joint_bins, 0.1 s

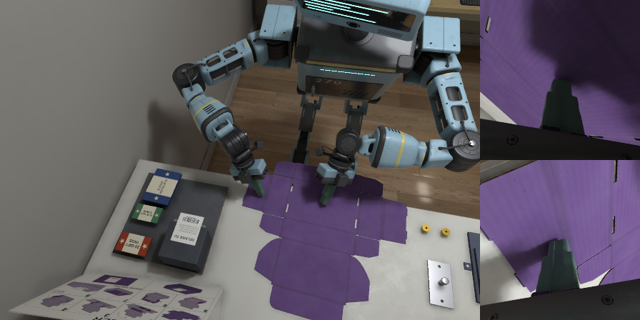R joints 106 58 -81 109 -94 60 -125, 540 -212 843, 26 43 -87, 3 89 45, 0. L joints 110 20 -91 112 -137 83 -55, 529 -1 845, 58 -15 -80, -37 83 -42, 0. Torso joints 349. Base. Camera 1037 -83 1812, -52 -20 -83, -24 97 -7

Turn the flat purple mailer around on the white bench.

126 127 128 127 127 127 127 0 126 127 127 127 126 127 128 0 128 128 128 128
